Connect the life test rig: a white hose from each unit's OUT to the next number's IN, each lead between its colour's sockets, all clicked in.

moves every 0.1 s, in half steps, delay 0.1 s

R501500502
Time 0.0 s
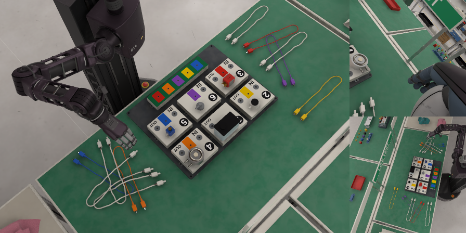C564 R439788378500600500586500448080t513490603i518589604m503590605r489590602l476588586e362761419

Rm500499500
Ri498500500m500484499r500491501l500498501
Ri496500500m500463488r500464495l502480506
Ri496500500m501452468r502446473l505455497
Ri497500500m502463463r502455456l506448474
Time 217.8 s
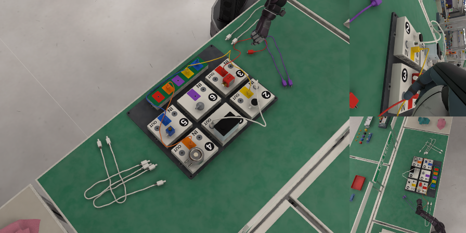C564 R572849516436577499501500400016t512519604i512560605m505537562r492534555l482533550e574811602

R516580506499486527500
R508544504499492513500
hold
R502500503
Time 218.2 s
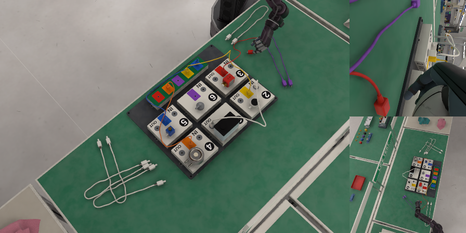C564 R574860516427568494508500400016t512519604i512560605m505537562r492534555l482533550e578815603

hold
R501498502
hold
R497506502
R489522502501502502500
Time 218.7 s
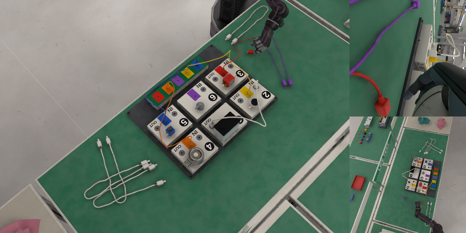C564 R574861516427568494508500400016t512519604i512560605m505537562r492534555l482533550e578815603

R487532502
R494530502498502501500
R499522503
R501510502
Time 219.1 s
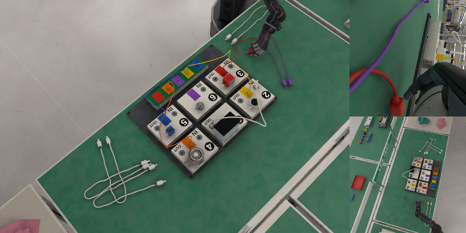C564 R572867516426568495507500400016t512519604i512560605m505537562r492534555l482533550e582816603

R502504503
R502500503
hold
hold
hold
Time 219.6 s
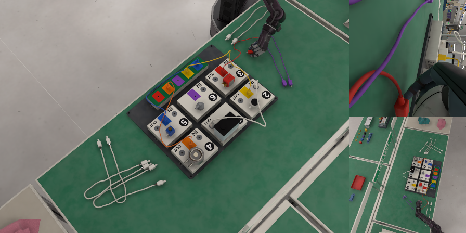C564 R572868516426568495507500400016t512519604i512560605m505537562r492534555l482533550e582816603

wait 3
Rt500504500i500495500
hold
Ri500495500
Rt500503500i500495500
Rt500503500i500495500
Ri500495500
